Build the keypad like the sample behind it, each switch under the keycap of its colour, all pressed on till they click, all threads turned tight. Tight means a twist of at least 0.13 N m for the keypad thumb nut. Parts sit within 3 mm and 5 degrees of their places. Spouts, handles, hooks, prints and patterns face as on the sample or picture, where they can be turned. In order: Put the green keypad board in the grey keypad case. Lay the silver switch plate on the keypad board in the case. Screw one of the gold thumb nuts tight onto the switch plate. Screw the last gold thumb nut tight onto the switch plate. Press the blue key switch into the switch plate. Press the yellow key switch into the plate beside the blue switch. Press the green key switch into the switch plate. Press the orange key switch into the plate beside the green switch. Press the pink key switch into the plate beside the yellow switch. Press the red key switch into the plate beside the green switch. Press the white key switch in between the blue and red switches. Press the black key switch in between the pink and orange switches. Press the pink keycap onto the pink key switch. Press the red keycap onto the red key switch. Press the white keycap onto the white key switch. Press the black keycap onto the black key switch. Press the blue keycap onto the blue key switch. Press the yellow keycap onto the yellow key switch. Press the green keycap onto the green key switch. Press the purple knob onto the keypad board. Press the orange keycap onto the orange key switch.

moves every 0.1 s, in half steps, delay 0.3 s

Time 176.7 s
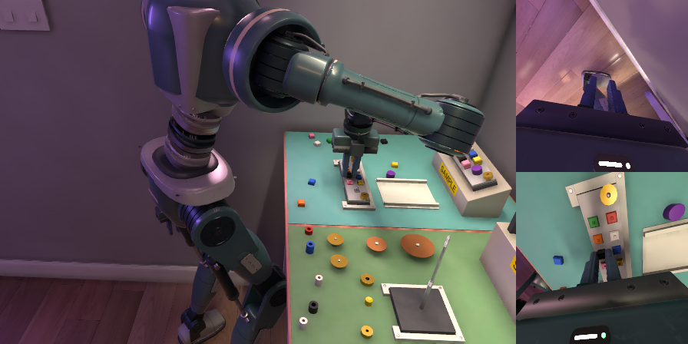C535 R565655467500600499600500495014e584579397 L428764528499600498584502554021e452638522

R500510500
hold
hold
R500522500
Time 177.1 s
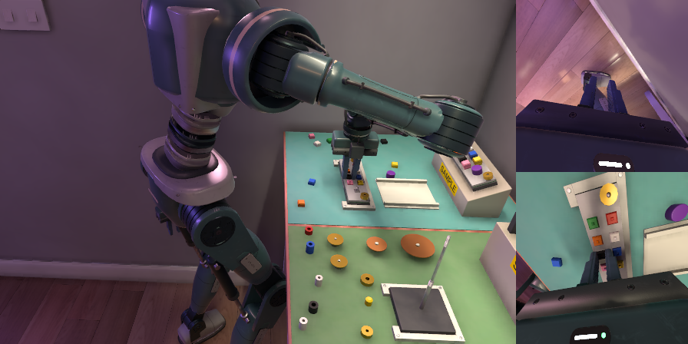C535 R566656467501600500600499495014e584580397 L428764528499600498584502554021e452638522

R500530500
R500532500
hold
hold
R500516500
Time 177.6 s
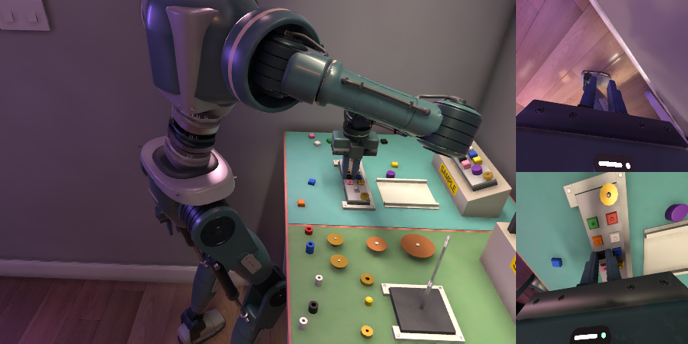C535 R565656467501600500600499495014e584580398 L428764528500600498584501554021e451638522

R500504500500500500510
R500500500500500500503
R502498500
R500484508
